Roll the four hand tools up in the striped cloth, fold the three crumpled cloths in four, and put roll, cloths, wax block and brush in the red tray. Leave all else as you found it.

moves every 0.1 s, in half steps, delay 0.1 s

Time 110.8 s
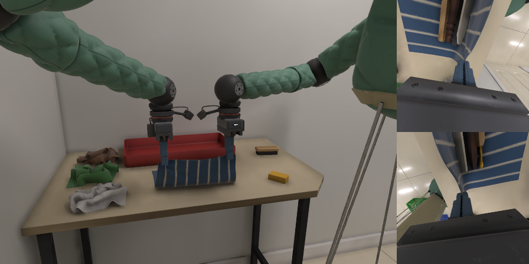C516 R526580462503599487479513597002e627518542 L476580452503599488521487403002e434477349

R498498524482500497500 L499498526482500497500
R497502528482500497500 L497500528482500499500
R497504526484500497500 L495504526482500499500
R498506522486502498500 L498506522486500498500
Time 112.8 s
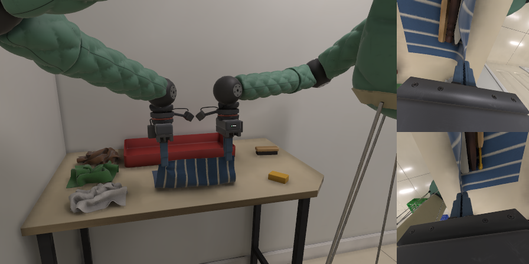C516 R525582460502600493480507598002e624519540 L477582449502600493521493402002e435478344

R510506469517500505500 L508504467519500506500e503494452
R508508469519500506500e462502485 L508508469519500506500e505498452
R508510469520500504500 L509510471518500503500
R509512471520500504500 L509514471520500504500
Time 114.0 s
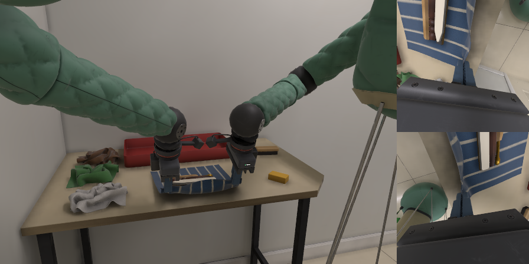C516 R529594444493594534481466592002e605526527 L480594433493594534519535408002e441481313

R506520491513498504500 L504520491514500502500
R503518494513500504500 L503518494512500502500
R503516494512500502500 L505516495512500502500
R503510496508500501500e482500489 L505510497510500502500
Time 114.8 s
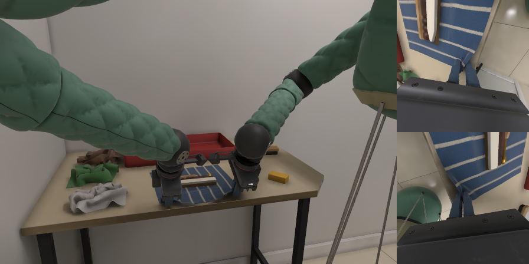C516 R529600442490589545481454587022e600528522 L480600431490588546518547413021e444485308

L502496498
hold
R502494498500500500503 L504496499500500500503
R503488496498500500500 L505490497498500500500
R503482494496500499503 L503482492494500499504
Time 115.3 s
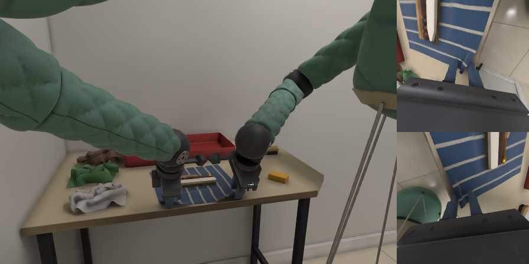C516 R529600442490589545481454587025e600528522 L480600431490589545518546413024e444484307

R506474491492500499500 L504472489490500498500
R506468489486500498504 L506468489488500498503
R502466500482500497500 L504466501484500497500e486478524
R499470514482500497504 L499468514480500496504
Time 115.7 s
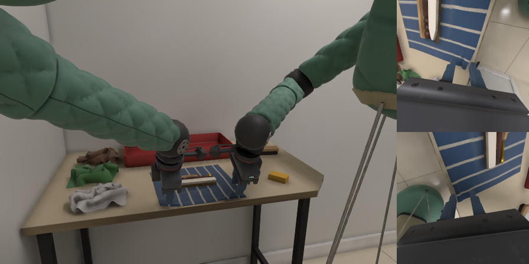C516 R530594440492592538480461590032e603527525 L481594429492592538519539410031e443480309

R497470530478500496500 L496468532476500496500
R494472544474500495500e542474540 L494472544475500493500
R490478553476500496500e544472540 L492478553477500494500
R489486559480500496500e542476536 L491484559480500496500
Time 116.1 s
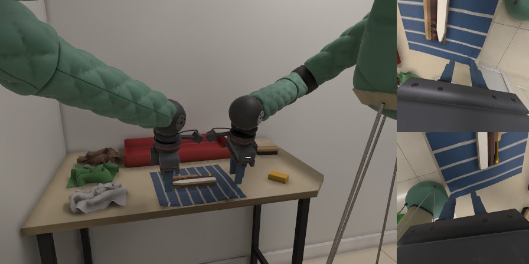C516 R528588448495598522479478595036e612522533 L479589436496597522520523405035e438478323

R488494565484500497500e539480531 L490492565484500497500
R488498569488500498500e536480527 L488498569486500498500
R487500571488500498500e534480524 L487500573488500498500
R488502569490500498500e531482522 L489502571490500498500
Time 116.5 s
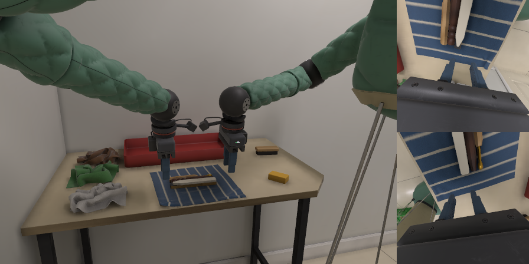C516 R525588463498599510479490597036e621518540 L476588451498599510521510403035e436480341

R489502571490500498500e527484519 L487502571490500500500
R489502571490500498500e525484519 L487500571490500500500
R487502571490502498500e521484516 L490500569490500498500
R487502571490502498500 L488500569490500498500
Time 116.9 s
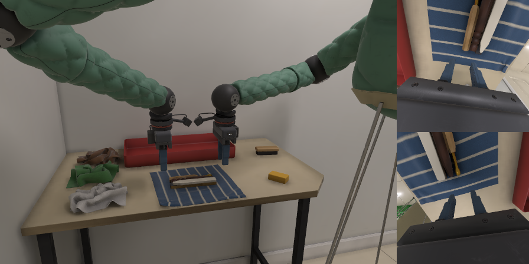C516 R522589477499600503479497598036e626515544 L473589466499600503521503402035e436482355

R489508563492500499500 L489506563492500499500
R490516553494500501500 L490516553
R495524542 L493524541498500500500
R496530532500500500500 L496528534
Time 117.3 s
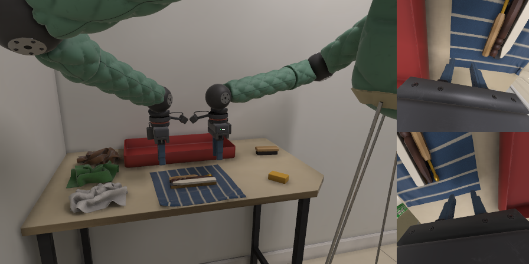C516 R519591491501600497479503598036e631513546 L470591479501600497521497402035e437484370

R498526524 L498526524
R499518516 L499518516
R501508508 L501508508
hold
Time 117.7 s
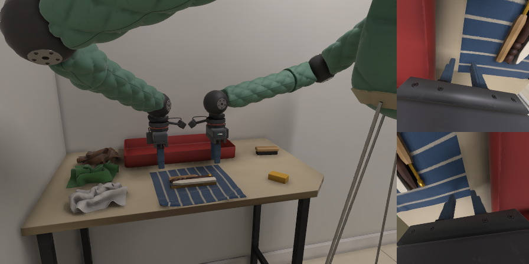C516 R518598497501600496480504598036e632514545 L468598486501600496521496402035e440488377

hold
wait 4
R502496498
hold
hold
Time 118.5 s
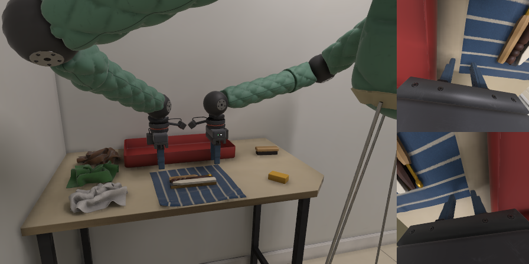C516 R518598497501600497480504598036e631514545 L469598486501600497521496402035e440488377

hold
R494504499500496500500 L499502496500496502500
R488510500500494500497 L493508493500494502500
R486512499500494500500 L490512490500494500500
R486512498500494502500 L490512490500494500500
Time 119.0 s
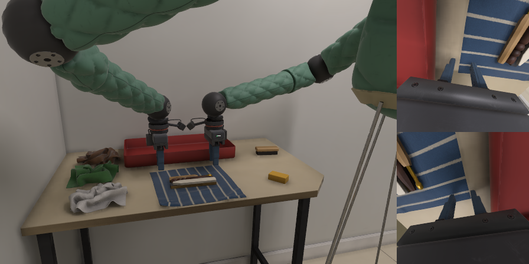C516 R515599497501600496477504597036e629515544 L467599485501600497524496403035e440489375

R492510499500496502500 L495510495
R500508500 L502508498
R502506500 L504508501
R502506498 L504506501
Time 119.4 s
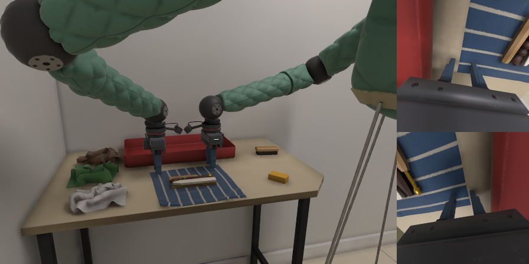C516 R514602497500600496474504597033e628516543 L466602484501600496526496403035e440491375

L502502498
L502500498
L502500498500500500497
hold
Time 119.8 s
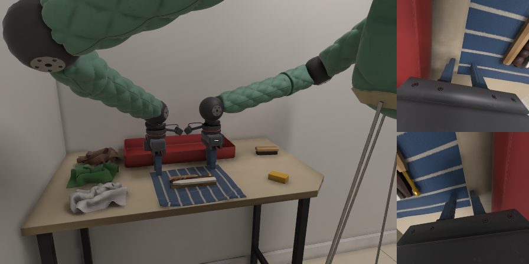C516 R514603497500600497474503597033e628516543 L466603484501600497526497403035e440491375

hold
hold
hold
R502500500500500500496 L502500500500500500496
R502500500500500500491 L502500500500500500491
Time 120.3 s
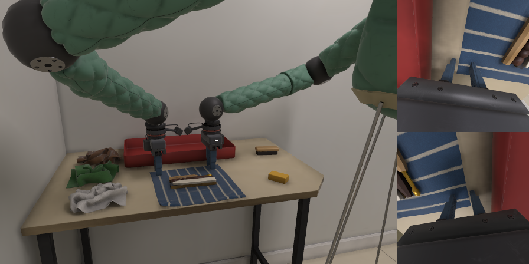C516 R514603497500600497474503597033e628516543 L466603484501600497526497403029e440491375

L502500502
R502500500498500500490 L501500504500500502494
hold
R504500503500500500495 L502500502500500500495
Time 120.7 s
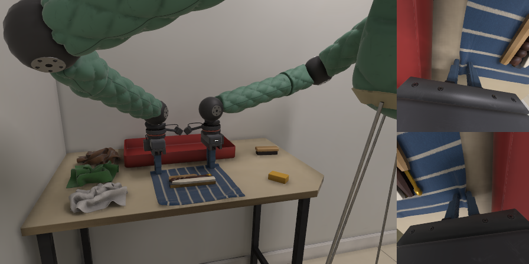C516 R513603497501600496474504597018e627516543 L466603484501600496526496403018e440491376

L502500502
R504500501502500500493 L502500502500500500493
R504500501502500500493 L501500504500500500493
R502500502 L501500504
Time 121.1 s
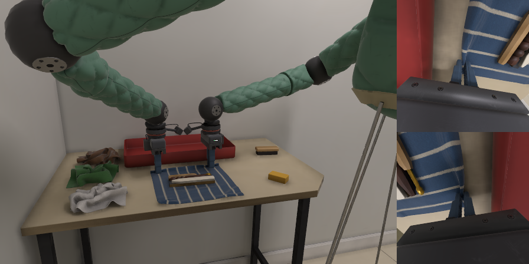C516 R514603497501600496474504597007e627516543 L466603485501600496525496403007e440491376

Le503500515
L500500502
hold
R504500501
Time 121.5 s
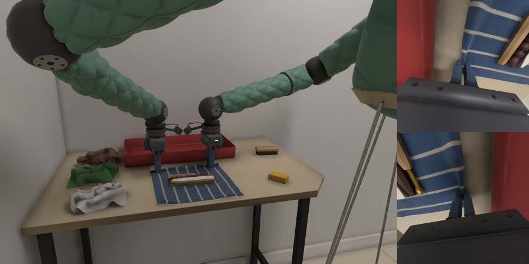C516 R513603497501600497474504596007e627516543 L466603486501600496525496403007e440490378

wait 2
R504496499500502500500 L502498498502500502500
R505492497502504500500e492496501 L503492496504502503500
R505484495504504501500 L503486496506504501500
R503476494506504503500 L501478494506504501500
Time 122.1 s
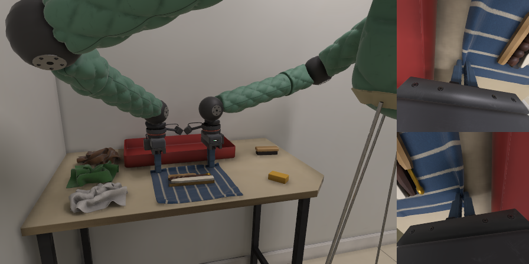C516 R514602497501600497475503597007e627516543 L466603485500600497525497403007e440490377

R505470493509504504500 L503472492508504501500
R506466491512502502500 L505468493512502502500
R504464487514500502500 L504466489514500502500
R505464483516500503500 L505466485515500505500
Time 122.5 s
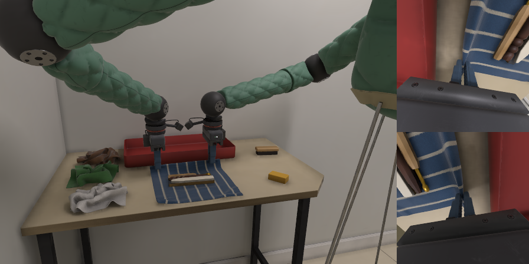C516 R514596495498600505478495597007e626513545 L466597484499600505522505403007e438487369

R508462479518500503500 L505466483517500505500
R509464475518500503500 L506466479518500503500
R509468471518500503500 L507470475520500504500
R510472469520500504500e469490494 L509476473520500504500
